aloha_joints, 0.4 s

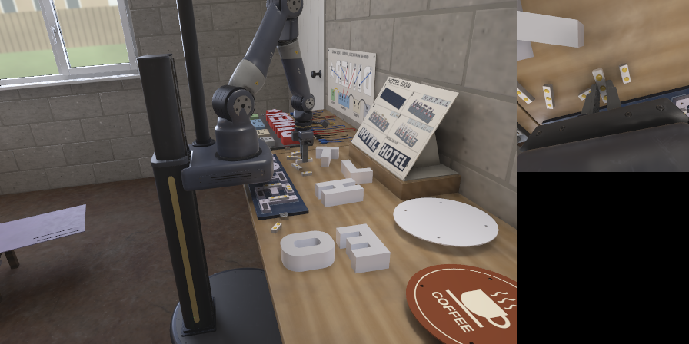R joints -25 43 121 -1 17 26, 324 125 54, 0 -1 -100, 0 -100 1, 15. Torso joints 565. Base. Camera 0 -1132 540, 10 92 -38, 99 -14 -7
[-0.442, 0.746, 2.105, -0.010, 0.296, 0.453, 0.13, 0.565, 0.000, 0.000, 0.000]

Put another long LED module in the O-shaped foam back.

[-0.444, 0.744, 2.110, -0.012, 0.291, 0.456, 0.07, 0.565, -0.046, 0.001, 0.001]
